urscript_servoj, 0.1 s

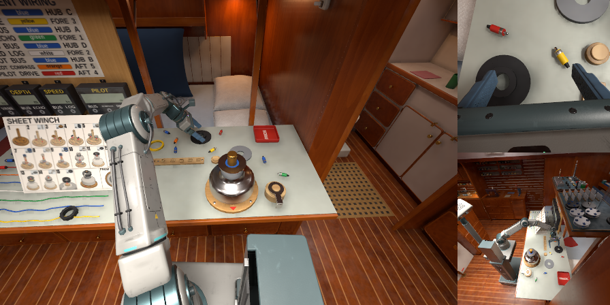R joints 67 55 -20 62 -23 63 -84, 79 -680 85, -58 -17 -80, -27 96 0, 104. Torso joints 556. Base. Head -89 43. Camera -75 67 653, 2 -73 -68, -100 -2 0
servoj([1.1711, 0.9614, -0.3520, 1.0853, -0.4051, 1.1035, -1.4669])
rq_move(14)
set_torso([0.556])
set_base([0.000, 0.000, 0.0000])
set_head([-1.5500, 0.7516])

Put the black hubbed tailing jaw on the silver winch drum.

servoj([1.2500, 1.1225, -0.3063, 0.7503, -0.3652, 1.2285, -1.5624])
set_base([0.000, 0.000, 0.0002])
